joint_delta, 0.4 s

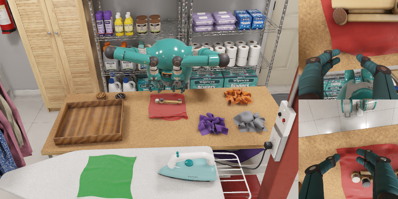R joints 145 69 -94 131 113 -77 0, 372 -112 43, 0 -1 -100, 4 100 -1, 39, tips 0 -29 145, 12 28 147, -12 28 147. L joints 130 55 -75 123 -73 90 -3, 382 55 43, 1 2 -100, -16 -99 -3, 40, tips 0 29 146, 12 -28 147, -12 -28 147. Torso joints 333. Base. Camera 1967 -32 1102, -81 -6 -58, -4 100 -5

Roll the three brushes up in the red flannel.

R483491492506476515511500t500501500i500500500m500500500 L490480487501478489452501t500500500i500500500m500500500 T501 B500500500
